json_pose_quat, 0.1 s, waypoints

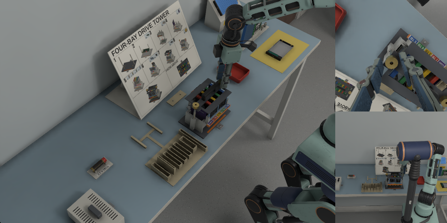R 464 160 152, 0 0 -100, -87 49 0, 36. Base. Camera -147 1064 1212, 45 -46 -76, -68 -73 4
{"arm": {"position": [0.464, 0.160, 0.152], "rotation": [0.002, -0.506, 0.863, 0.001], "gripper": 0.036}, "base": [0.000, 0.000, 0.000]}

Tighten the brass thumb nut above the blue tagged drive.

{"arm": {"position": [0.463, 0.160, 0.153], "rotation": [0.002, -0.631, 0.776, 0.002]}, "base": [0.000, 0.001, 0.000]}
